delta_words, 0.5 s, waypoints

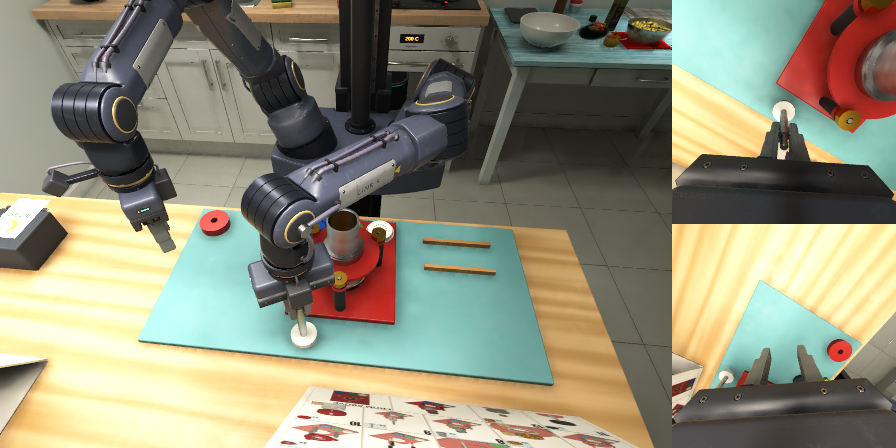R -296 453 402, 0 100 0, -48 0 88, 37. L -73 524 303, 0 100 0, 93 0 36, 13. Base. Camera 1495, -2 73 68, 100 3 0

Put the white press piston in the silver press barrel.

R right 0 L right 17 up 140 away 30 ccw 13 close 12 B500500500
